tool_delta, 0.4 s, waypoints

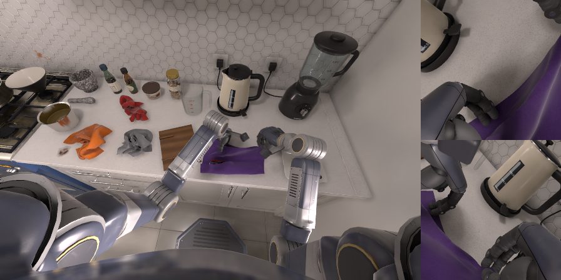R 217 578 341, -2 100 8, -28 -9 96, 0, tips 15 45 122, 21 58 125, 4 58 124, -13 55 121, -28 57 109. L 57 639 373, -11 97 -23, -42 -26 -87, 33, tips 15 -24 124, 24 -73 125, 6 -72 125, -10 -40 66, -22 -39 59. Base. Head 6 57. Camera 1095, 0 84 54, 100 0 0

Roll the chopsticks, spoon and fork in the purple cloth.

R500500500500500500501t501509497i499493498m500499500r500500500l500500500 L500503501500500500493t500494500i500504500m500504500r500500499l500500499 B500500500
